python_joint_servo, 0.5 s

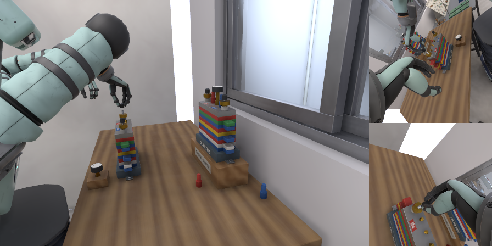R joints 141 21 -85 89 -120 91 -118, 457 170 1022, 0 1 -100, 98 21 1, 9, tips 13 28 104, 20 48 105, 5 50 105. L joints 99 127 -64 122 -63 83 117, 371 340 1041, 0 0 -100, -50 87 0, 34, tips 13 -16 104, 20 -62 105, 5 -63 105. Torso joints 136. Base. Camera 222 -668 1180, 50 82 -28, 84 -53 -5
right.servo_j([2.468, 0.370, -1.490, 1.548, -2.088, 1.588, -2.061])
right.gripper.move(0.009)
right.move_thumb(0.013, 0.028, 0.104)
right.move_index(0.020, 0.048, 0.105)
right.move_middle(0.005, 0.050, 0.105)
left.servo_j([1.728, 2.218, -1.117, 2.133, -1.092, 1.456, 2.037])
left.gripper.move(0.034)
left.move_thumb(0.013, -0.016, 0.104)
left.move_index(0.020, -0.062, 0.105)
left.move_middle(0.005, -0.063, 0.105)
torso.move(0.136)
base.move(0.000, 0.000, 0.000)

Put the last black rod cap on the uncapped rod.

right.servo_j([2.454, 0.362, -1.499, 1.562, -2.104, 1.577, -2.034])
right.gripper.move(0.000)
right.move_thumb(0.013, 0.038, 0.101)
right.move_index(0.019, 0.044, 0.104)
right.move_middle(0.005, 0.045, 0.103)
left.move_index(0.020, -0.063, 0.105)
